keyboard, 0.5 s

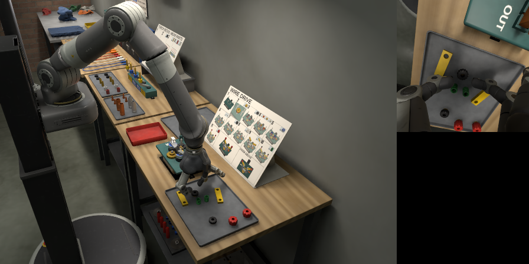R -7 822 931, 1 100 1, 72 -2 70, 34, tips 0 -30 158, 30 124 157, 0 27 160, -30 125 157. Base. Camera 863, 0 52 85, 100 -1 0

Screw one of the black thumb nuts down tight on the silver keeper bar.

> a1 f19 w1
